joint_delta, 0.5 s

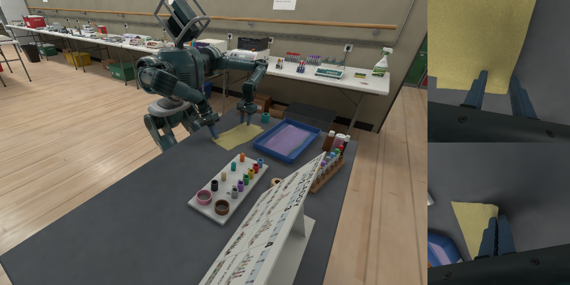R joints 103 24 -124 134 -131 73 30, 371 -85 755, 49 1 -87, -87 -1 -49, 2. L joints 82 46 -95 118 80 -83 -17, 383 162 749, 0 0 -100, -100 0 0, 34. Torso joints 256. Base. Camera 995 -794 1333, -56 62 -55, 74 67 1

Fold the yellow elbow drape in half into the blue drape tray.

R500500500500501500500501 L497502498506497501504489 B500500500
